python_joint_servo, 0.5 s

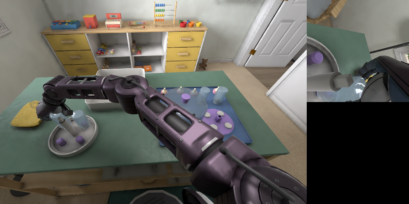R joints 86 -10 -96 49 97 -42 -45, 581 225 119, 39 1 -92, -5 100 -1, 43, tips 13 11 105, 18 67 105, 3 67 105, -11 63 102, -23 63 91. Torso joints 591. Base. Head -24 47. Camera 125 -32 548, 62 -27 -73, -40 -92 0
arm.servo_j([1.509, -0.171, -1.667, 0.857, 1.685, -0.733, -0.779])
arm.gripper.move(0.043)
arm.move_thumb(0.013, 0.011, 0.105)
arm.move_index(0.018, 0.067, 0.105)
arm.move_middle(0.003, 0.067, 0.105)
arm.move_ring(-0.011, 0.063, 0.102)
arm.move_little(-0.023, 0.063, 0.091)
torso.move(0.591)
base.move(0.000, 0.000, 0.000)
head.move(-0.413, 0.822)

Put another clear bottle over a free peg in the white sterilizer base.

arm.servo_j([1.477, -0.176, -1.672, 0.843, 1.669, -0.714, -0.790])
arm.gripper.move(0.030)
arm.move_thumb(0.012, 0.011, 0.105)
arm.move_index(0.018, 0.066, 0.105)
arm.move_middle(0.003, 0.066, 0.105)
arm.move_ring(-0.011, 0.062, 0.102)
